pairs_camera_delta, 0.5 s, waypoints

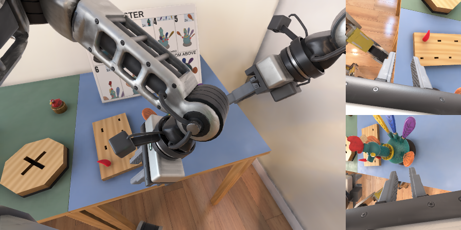R 135 -37 377, -52 37 77, 77 -17 61, 23. L -75 114 354, -55 57 61, -18 -80 57, 31. Base. Head 13 50. Camera 467, 0 -64 -77

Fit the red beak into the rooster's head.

R: position x=-4 y=+1 z=+0 rotation rx=-0.1 ry=-0.5 rz=-0.1 | L: position x=-71 y=-9 z=+72 rotation rx=-1.6 ry=+0.4 rz=+1.7 | base forward=+0 left=+0 turn_left=+0.0
